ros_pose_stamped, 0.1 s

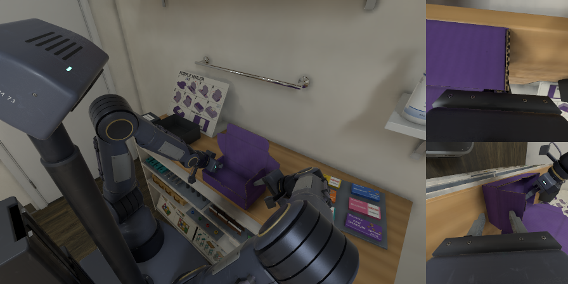R 427 -116 865, 14 66 -74, 0 74 67, 54. L 468 135 809, 74 1 -67, -1 100 0, 9. Base. Camera -38 -356 1433, 57 59 -58, 70 -71 -3
right_pose: {position: {x: 0.4266, y: -0.1162, z: 0.8652}, orientation: {x: 0.024, y: 0.932, z: 0.357, w: 0.066}}
right_gripper: {position: 0.0543}
left_pose: {position: {x: 0.4681, y: 0.1355, z: 0.8089}, orientation: {x: -0.003, y: 0.914, z: 0.002, w: 0.405}}
left_gripper: {position: 0.0088}
base: {forward: 0.0000, left: 0.0000, turn_left: 0.000}

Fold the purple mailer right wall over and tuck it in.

right_pose: {position: {x: 0.4267, y: -0.0933, z: 0.8578}, orientation: {x: 0.022, y: 0.943, z: 0.327, w: 0.066}}
left_pose: {position: {x: 0.4681, y: 0.1353, z: 0.8084}, orientation: {x: -0.004, y: 0.913, z: 0.003, w: 0.408}}
left_gripper: {position: 0.0045}
